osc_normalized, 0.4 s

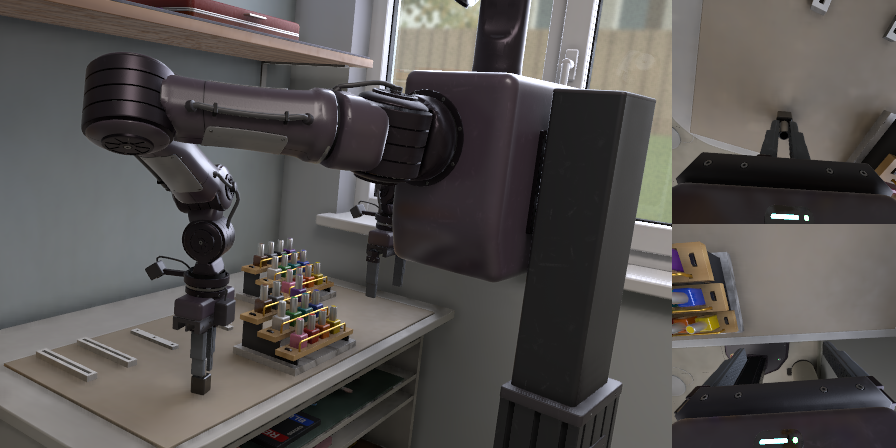R 346 -187 117, 0 0 -100, 17 -99 0, 110. L 361 264 52, 0 0 -100, 40 -92 0, 13. Base. Camera -401 857 470, 64 -75 -18, -74 -66 9

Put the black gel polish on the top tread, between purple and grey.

[0.000, 0.000, 0.000, 0.000, 0.000, 0.000, -1.00, 0.002, -0.003, 0.320, 0.000, 0.000, 0.000, 0.83, 0.000, 0.000, 0.000]
